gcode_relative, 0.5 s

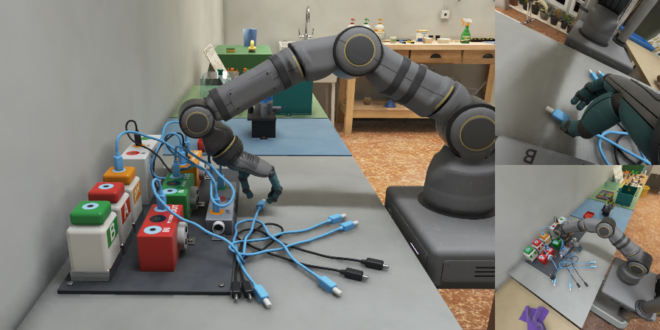R 454 -26 38, -8 -33 -94, -97 23 0, 29, tips 13 18 104, 18 60 105, 3 60 105. Base. Camera 476 863 415, 0 -94 -33, -100 0 0

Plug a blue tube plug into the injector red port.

G91 G1 X0.6 Y0.3 Z-13.0 A0.0 B0.0 C0.0 S29.5
